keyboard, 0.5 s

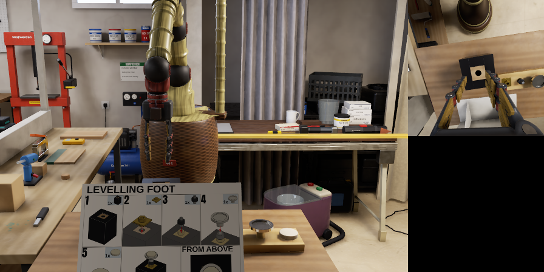R -149 405 1350, -1 100 2, 100 1 -6, 50. Camera 666, 0 25 97, 100 0 0

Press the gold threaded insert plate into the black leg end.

> d89 f37 s69 q3
